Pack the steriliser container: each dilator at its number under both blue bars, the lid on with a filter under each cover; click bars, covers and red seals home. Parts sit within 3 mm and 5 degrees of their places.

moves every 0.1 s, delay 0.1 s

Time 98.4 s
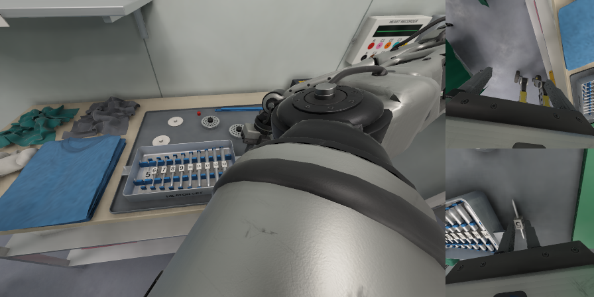C548 R523612337477596484597524507021e590520317 L371556231500600500549500587110e400516167 E440548

hold
hold
R501499500500500500492
hold
R500500500
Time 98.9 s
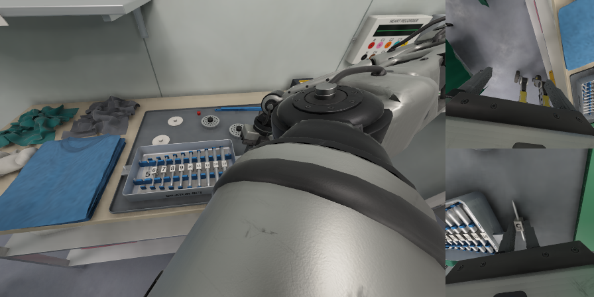C548 R523613337477596484597524507015e590520318 L371556231500600500549500587110e400516167 E440548

hold
hold
hold
R500494500
R500486500
R500474500
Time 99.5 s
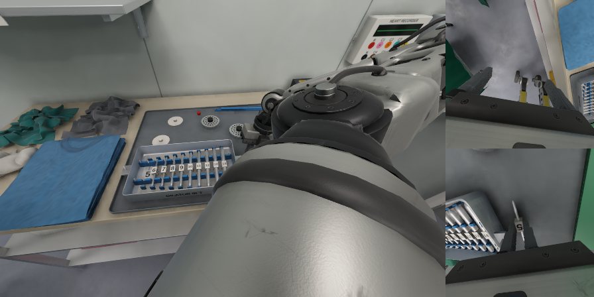C548 R523611337477596484597524507015e590520317 L371556231500600500549500587110e400516167 E440548

R499464500500498500500
R491460501500491499500e502499496
R482464502500482498500e495505513
R472479504500470498500e482510535
R464493505501461497500e467514552
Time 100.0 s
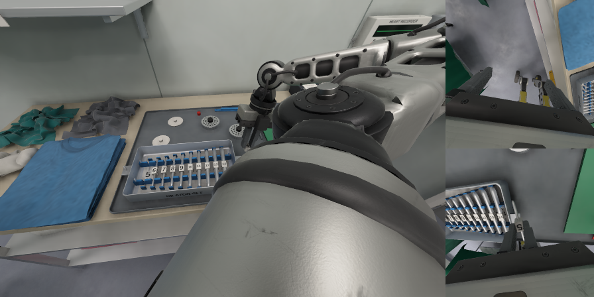C548 R518593337482597481594522525015e591519315 L371556231500600500549500587110e400516167 E440548

R460500504501457497500e458517555
R459500503502456498500e452519550
R460501500502456498500
R460500498503457499500
R460501495503457499500
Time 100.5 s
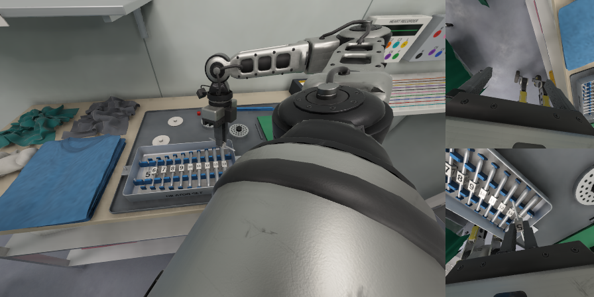C548 R497593338505597478548517586015e568528341 L371556231500600500549500587110e400516167 E440548

R460500493504456499500
R460500491504456500500
R460500489503457501500
R459500489503457501500
R458500490503457502500e451504505
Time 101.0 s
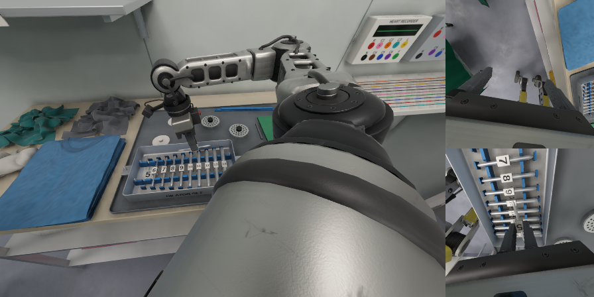C548 R478593334517598492477511597015e539536353 L371556231500600500549500587110e400516167 E440548

R458501489503457502500e452502501
R458500489502456503500
R457500489502456503500
R456500489502457503500
R457501488501457503500
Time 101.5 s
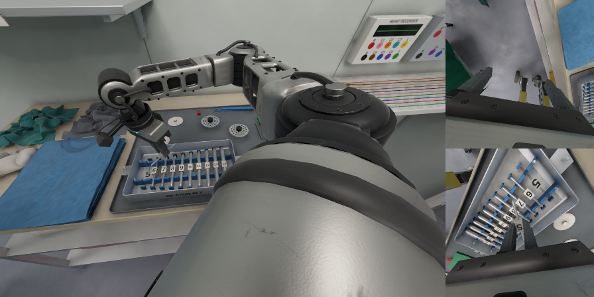C548 R452593328510599511410504543015e514539353 L371556231500600500549500587110e400516167 E440548

R460504488500458504500
R470514491500469503500
R482523494500482502500
R492523498500492501500
R498516500
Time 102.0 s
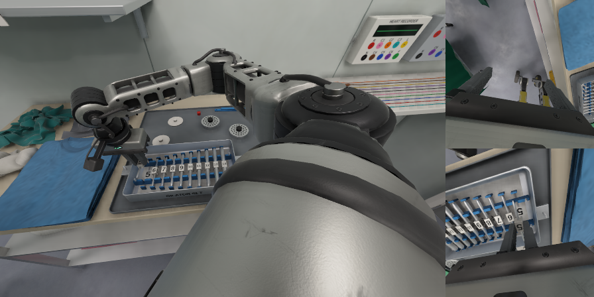C548 R437600323499599514401500489015e501542349 L371556231500600500549500587110e400516167 E440548

R500508500
hold
hold
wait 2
R500504500499499502500
R500509500499499503500
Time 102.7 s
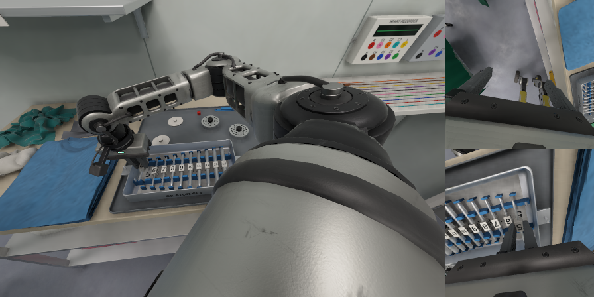C548 R436603323498599514401500489015e501543349 L371556231500600500549500587110e400516167 E440548

R500513501
R500514500500500501500
R500513500
R500511500
R500506500
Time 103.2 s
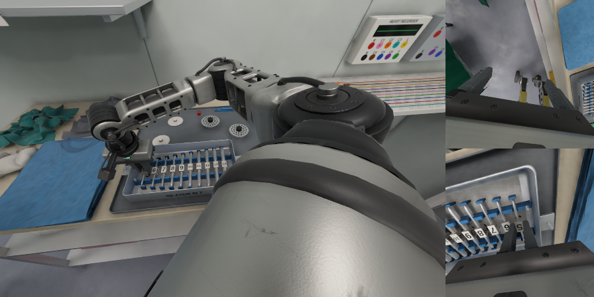C548 R436609323495599513401497488016e503546349 L371556231500600500549500587110e400516167 E440548

R500502500500500500503
hold
R500499500
R499493500
R499485500
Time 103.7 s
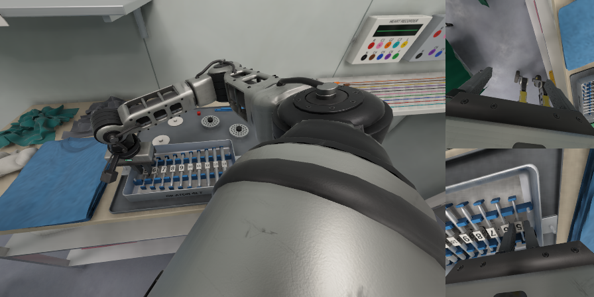C548 R436610323495599513401497488018e503547349 L371556231500600500549500587110e400516167 E440548

R500471500
R501459501500501500500
R505454505500503500500
R511457511499505500500
R523473523499511499500
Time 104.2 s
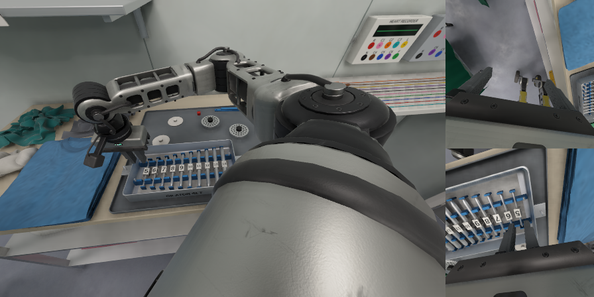C548 R437594324495599513401496490018e504540350 L371556231500600500549500587110e400516167 E440548

R533490533498516499521
R538499538498519499500e546493508
R539500539498520500500
R539500540499520500500
R539501540499519500500
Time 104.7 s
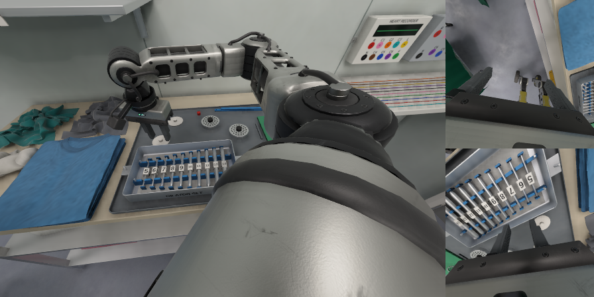C548 R453587341499599511402497518039e524535354 L371556231500600500549500587110e400516167 E440548

R539501539498519500500
R538500539498519500500
R538499539499519500500
R538500539499519500500
R539500539499519500500
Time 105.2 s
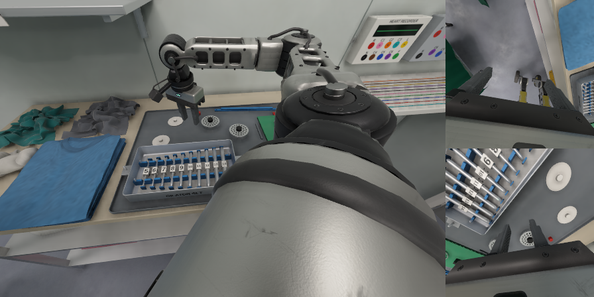C548 R474587362502600508414498552039e545533352 L371556231500600500549500587110e400516167 E440548

R539500539499520500500
R538500539499520500500
R538500539499519501500
R538500539499519501500
R538500539499519501500
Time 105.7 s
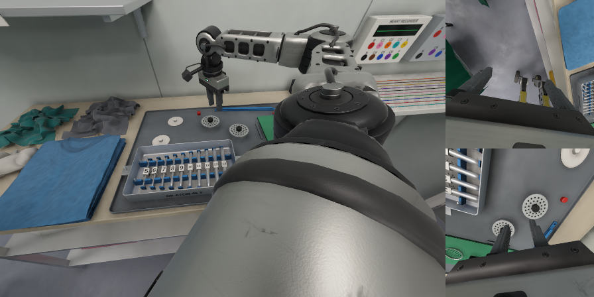C548 R495587383503600504439499579039e557531348 L371556231500600500549500587110e400516167 E440548

R538500540499519501500
R538500539499519501500
R538500539500519501500
R537500539500519501500
R534500537500518501500
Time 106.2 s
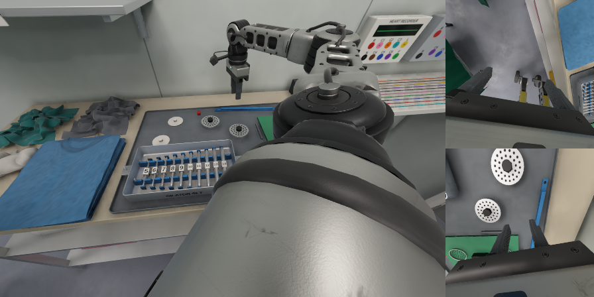C548 R515587405502600501471500596039e559530347 L371556231500600500549500587110e400516167 E440548

R531500533500516501500
R522500524500512500500
R513500515500507500500
R505500507501503500500
hold
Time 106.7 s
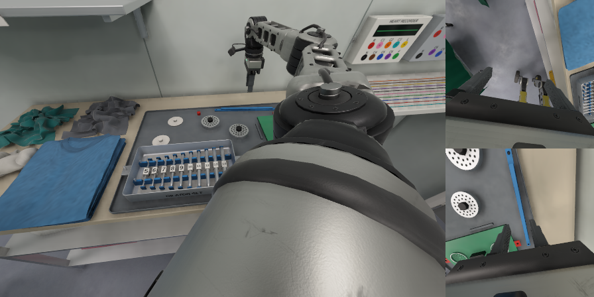C548 R529587419500600499495501600039e550532351 L371556231500600500549500587110e400516167 E440548

hold
hold
R500507500500500500490
R500515500
R500527501
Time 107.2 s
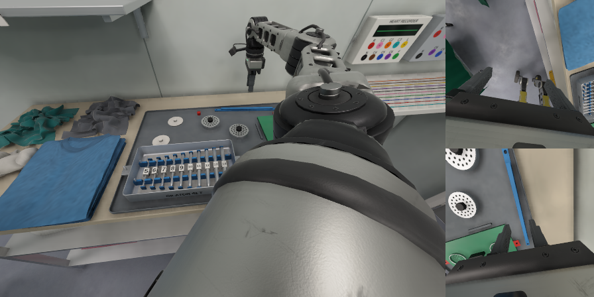C548 R530588420500600500497500600029e550533351 L371556231500600500549500587110e400516167 E440548

R499537501
R500538500
R500533499
R500527500
R500523500
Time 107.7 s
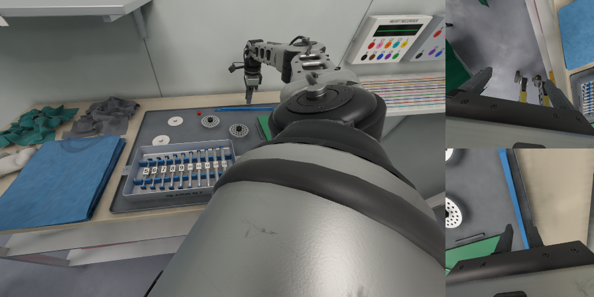C548 R530603420500600500497500600029e547537351 L371556231500600500549500587110e400516167 E440548

R500519500
R501515500
R500508500
hold
R500500500
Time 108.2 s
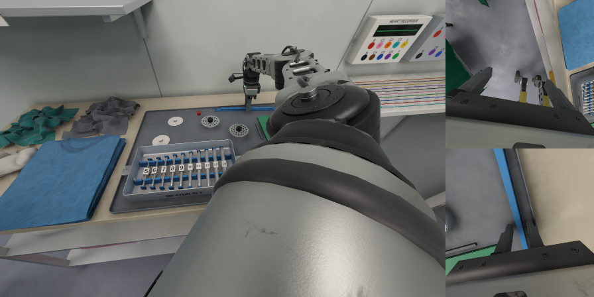C548 R530614420500600500497500600029e544541352 L371556231500600500549500587110e400516167 E440548

R500500500500499499470
hold
R499500500500500500500
hold
hold
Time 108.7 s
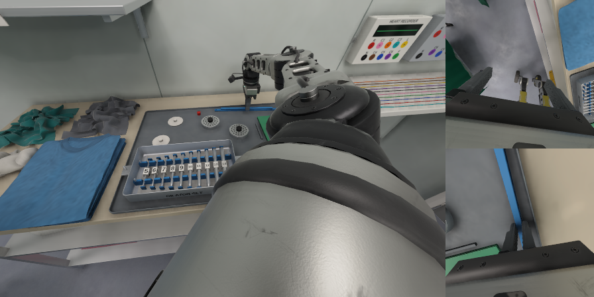C548 R530614420500600500496500600011e544541352 L371556231500600500549500587110e400516167 E440548

hold
R500494500
R500485500
R499472498
R495464494
R487469482
R478480470500499500500
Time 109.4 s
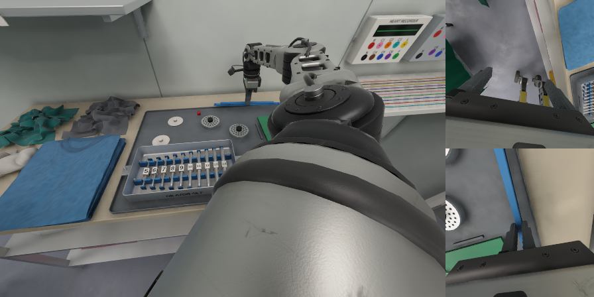C548 R529604419500600500496500600011e549536351 L371556231500600500549500587110e400516167 E440548

R472490461
R468497457499499501500
R467501456499499501500
R467501456499498500500
R466500456
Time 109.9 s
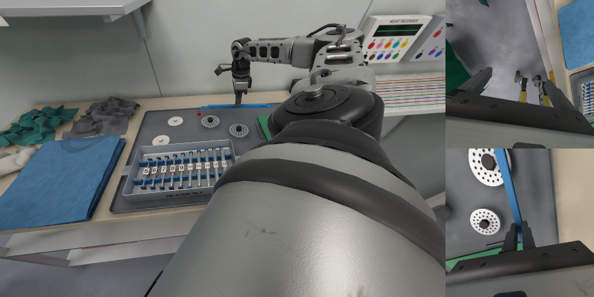C548 R515598399500600501495499600011e561530346 L371556231500600500549500587110e400516167 E440548

R466500456499499500500
R467501455
R467501456499499500500
R467500456499498500500
R467500456
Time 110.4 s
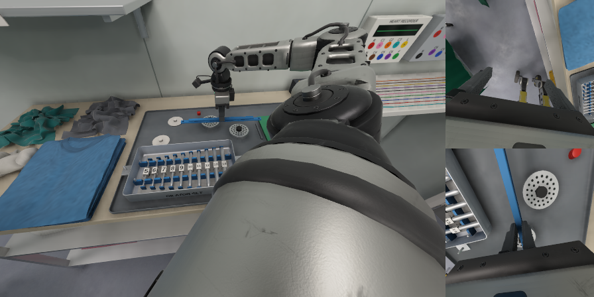C548 R497598375501600500492500600011e561530346 L371556231500600500549500587110e400516167 E440548

R467500456500499501500
R467500457500499500500
R467500457500498500500e474509511
R467500456e470509510
R470501460e469512508
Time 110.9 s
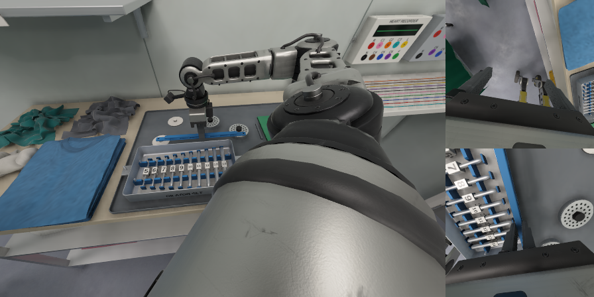C548 R479599352501600500490500599011e551535350 L371556231500600500549500587110e400516167 E440548

R474504464499499500500
R482508476
R491512488
R497509496
R500504499
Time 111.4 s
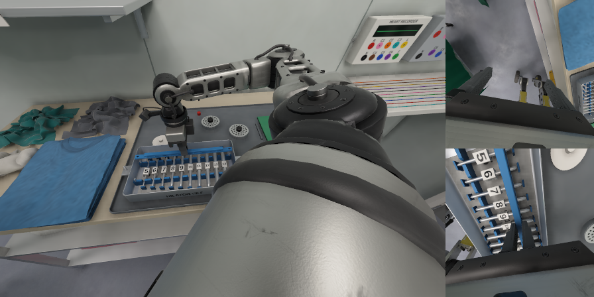C548 R468602336501600500488500599011e538541353 L371556231500600500549500587110e400516167 E440548

hold
hold
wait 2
R500501500
R500503501
R500505500
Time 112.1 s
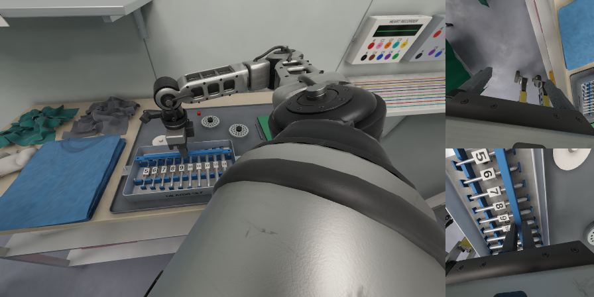C548 R468603336500600500488500599011e538541353 L371556231500600500549500587110e400516167 E440548

R499507500
R499508500
R500508500
R500506500
hold
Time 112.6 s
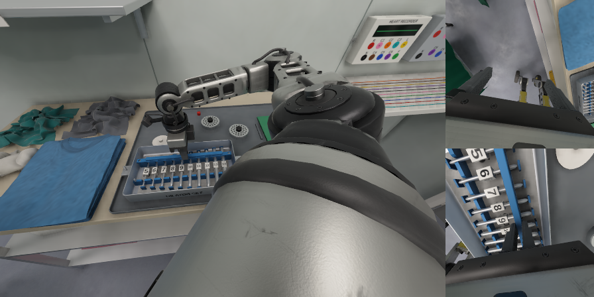C548 R468607336501600500488500599011e537542353 L371556231500600500549500587110e400516167 E440548

hold
hold
hold
hold
hold
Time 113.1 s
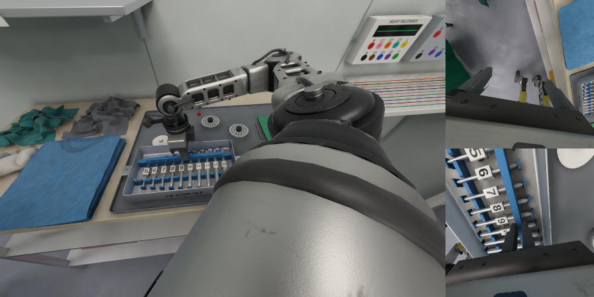C548 R468607336501600500488500599011e537542353 L371556231500600500549500587110e400516167 E440548

hold
R499503500
R499506500
R500509500
R500513500
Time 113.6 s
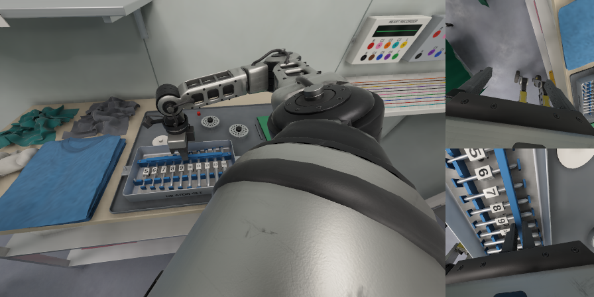C548 R468607336500600500488500599011e537543353 L371556231500600500549500587110e400516167 E440548

R500515500
R500517500500500500500
R499517500
hold
hold
R500509500
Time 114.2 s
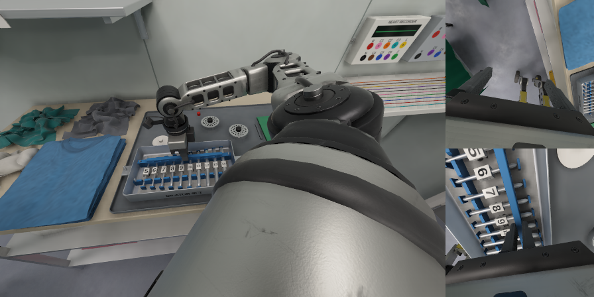C548 R467608337500600501488499599011e537543353 L371556231500600500549500587110e399516167 E440548

R500504500499500500510
R499503500499500500509
hold
R500499500
R501498500
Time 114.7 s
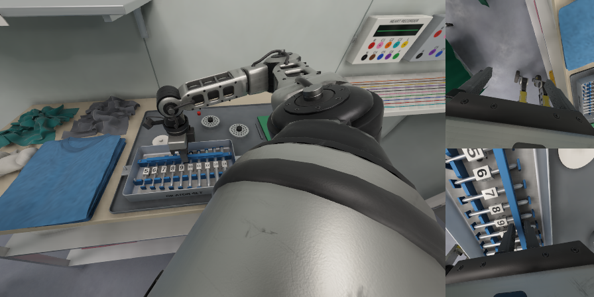C548 R468608336500600500488500599020e537543353 L371556231500600500549500587110e400516167 E440548

R500493500
R500485500
R500472500
R502461501
R510458504500503500500
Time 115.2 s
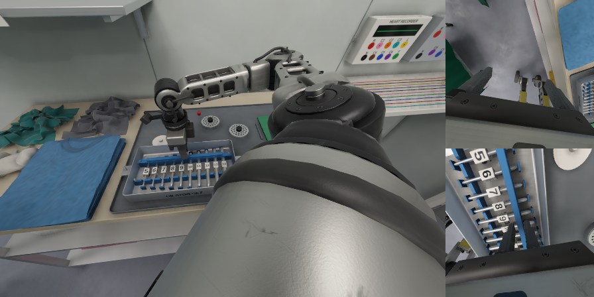C548 R468602336500600500488500599020e538541353 L371556231500600500549500587110e400516167 E440548

R522464508500507499500
R537479513500512499500
R547493516500515500520
R552500518500516500500
R553500518500516500500
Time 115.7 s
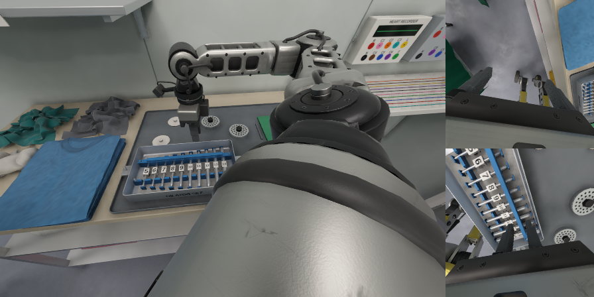C548 R482587341500600500504500600039e554532349 L371556231500600500549500587110e400516167 E440548

R552500519500517500500e548481468
R552500519500517500500
R552500519500516500500
R553500518500516499500
R552500519500517499500
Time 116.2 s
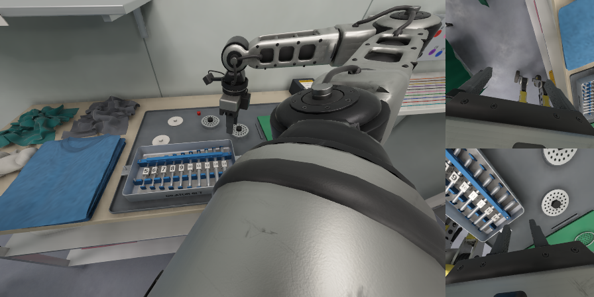C548 R510587351500600500534500594040e579521331 L371556231500600500549500587110e400516167 E440548

R552501519500517500500e522491467
R553501519500517500500e519494469
R552500519500517500500e515495473
R552500518500516499500e511495477
R552500518500516499500e508498482
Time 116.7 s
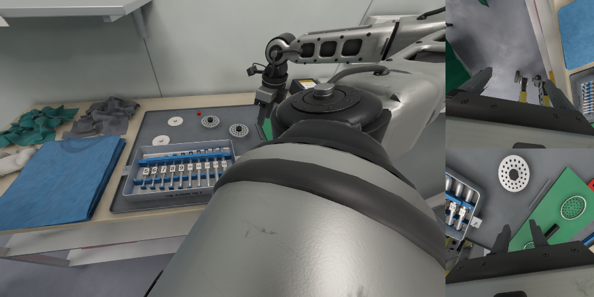C548 R539587362500600500562501578040e591516314 L371556231500600500549500587110e400516167 E440548

R552500519500516500500
R552500519501517500500
R552500519501517499500
R552499519500516499500
R553500519500516500500e500505503
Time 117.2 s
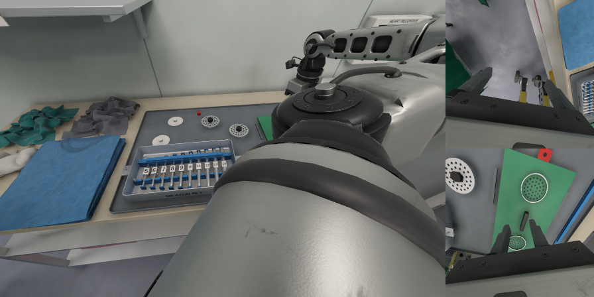C548 R567587372500600500583500556040e594515307 L371556231500600500549500587110e400516167 E440548

R552500519500517500500e500509504
R552500518500517499500
R551500518500516499500
R548500518500515499500
R542500516501514500500
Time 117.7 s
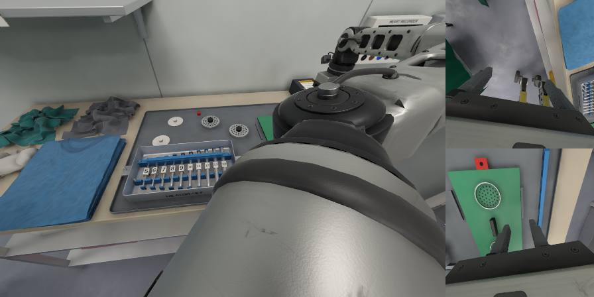C548 R595587382500600499596500528040e593519311 L371556231500600500549500587110e400516167 E440548

R531501512501510500500
R519500507500506499500
R509500503
hold
hold
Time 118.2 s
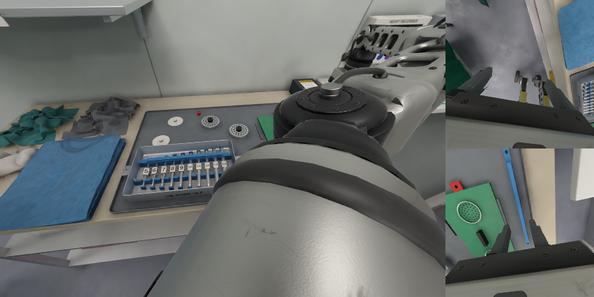C548 R609587387500600499599500512040e589522319 L371556231500600500549500587110e400516167 E440548

hold
R500506501500500500490
R500515500
R499528500
R499537500501500500500
